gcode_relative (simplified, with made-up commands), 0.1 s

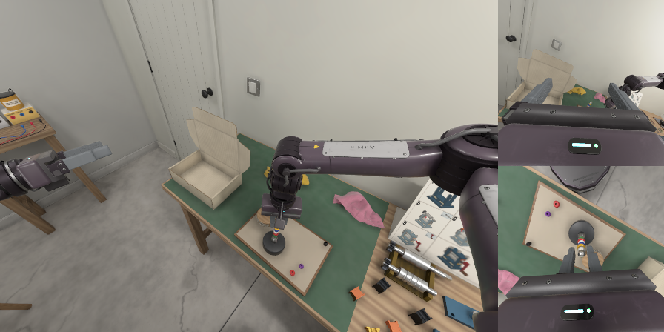R 457 -103 981, -1 -1 -100, 16 99 -1, 23. L 490 329 1270, 69 -72 -7, -65 -66 37, 110. Base. Camera 137 0 1539, 73 -2 -68, -3 -100 0

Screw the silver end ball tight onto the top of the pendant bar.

T1 G91 G1 X-0.3 Y0.3 Z0.5 A0.4 B-0.3 C3.8 S27.6
